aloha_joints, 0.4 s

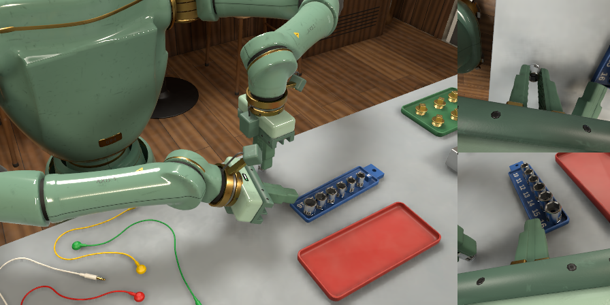R joints 96 12 -87 81 -102 30 -18, 631 155 24, 26 85 -46, 96 -29 0, 0. L joints 115 41 -91 108 130 -111 9, 536 172 34, 1 0 -100, 100 -7 1, 14. Torso joints 135. Camera 1001 -233 575, -62 44 -65, 58 82 0
[2.010, 0.716, -1.587, 1.882, 2.277, -1.941, 0.153, 0.12, 1.670, 0.210, -1.512, 1.405, -1.782, 0.517, -0.315, 0.00, 0.135]

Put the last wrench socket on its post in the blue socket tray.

[2.073, 0.748, -1.564, 1.696, 2.381, -2.050, 0.013, 0.00, 1.669, 0.207, -1.517, 1.398, -1.779, 0.524, -0.321, 0.00, 0.135]
